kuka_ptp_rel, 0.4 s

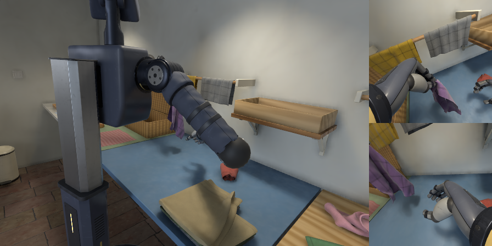R joints -6 55 -30 124 22 -24 88, 432 -138 176, 16 80 -58, 98 -19 1, 37, tips 15 21 124, 21 72 126, 4 73 125, -12 73 121, -28 75 109. L joints 70 39 -55 120 57 -74 62, 519 37 414, 6 -40 -92, -95 27 -17, 0, tips 13 -38 125, 20 -49 125, 4 -49 126, -12 -47 122, -28 -49 109. Torso joints 816. Base. Camera -486 -649 556, 82 50 -27, 53 -84 5

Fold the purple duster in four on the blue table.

R: PTP_REL {A1 -0.09, A2 0.01, A3 0.04, A4 0.00, A5 0.29, A6 0.32, A7 0.16}
R: GRIP(37.1)
L: PTP_REL {A1 0.32, A2 0.00, A3 0.23, A4 0.12, A5 0.35, A6 -0.35, A7 0.08}
